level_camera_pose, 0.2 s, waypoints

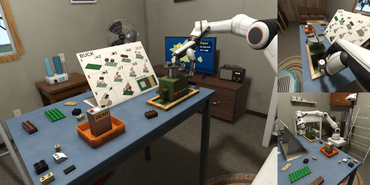R 220 300 936, 3 87 -49, -100 -1 -7, 16, tips 21 40 176, 22 94 178, 9 61 105, -14 57 94, -30 55 85. Base. Camera 398, -3 37 93, 100 9 0
R555575484503587451400499493016t500500500i500500500m500500500r500500500l500500500 B500500500

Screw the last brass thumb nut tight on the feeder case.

R555575484503587451400499493015t500501501i501497500l500501499
